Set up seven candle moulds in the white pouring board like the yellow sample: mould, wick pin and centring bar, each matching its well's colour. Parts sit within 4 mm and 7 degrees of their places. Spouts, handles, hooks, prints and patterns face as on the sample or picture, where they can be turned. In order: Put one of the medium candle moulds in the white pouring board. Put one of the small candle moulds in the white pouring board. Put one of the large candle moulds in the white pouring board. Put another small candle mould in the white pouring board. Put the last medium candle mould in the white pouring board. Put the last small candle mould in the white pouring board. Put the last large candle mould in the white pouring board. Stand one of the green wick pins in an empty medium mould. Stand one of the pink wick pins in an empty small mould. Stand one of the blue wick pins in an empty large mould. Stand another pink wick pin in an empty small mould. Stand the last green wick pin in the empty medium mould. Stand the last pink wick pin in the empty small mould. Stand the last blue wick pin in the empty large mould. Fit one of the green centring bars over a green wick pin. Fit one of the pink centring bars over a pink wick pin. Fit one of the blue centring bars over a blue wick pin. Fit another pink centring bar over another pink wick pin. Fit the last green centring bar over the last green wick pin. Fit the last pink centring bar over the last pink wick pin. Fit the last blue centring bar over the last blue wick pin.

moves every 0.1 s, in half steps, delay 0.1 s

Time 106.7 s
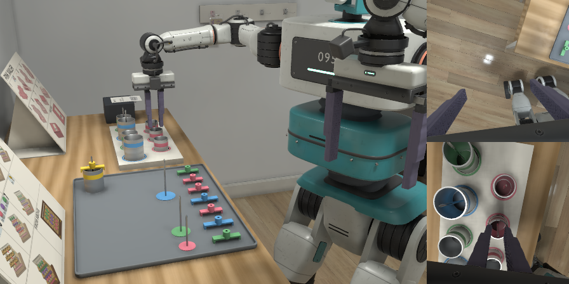C520 R451619614500600500596500527024e522547638 L560574419500600500435500576128e627531395

R502470493
R507466469
R513470443
R517476417e480506496
R522480399e467510490
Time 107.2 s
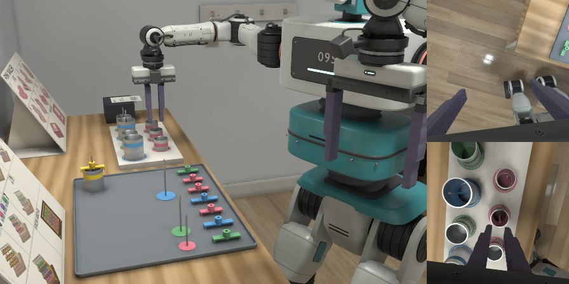C520 R453612605500600500596500527024e520546637 L560574419500600500435500576128e627531395

R524484392
R523488391
R523492391
R526492391
R524492392
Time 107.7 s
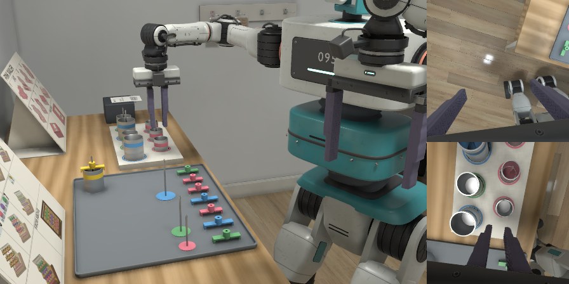C520 R459609578500600501596500527024e509546633 L560574419500600500435500576128e627531395

R523492391
R523492391
R526492391
R524492392
R523492391
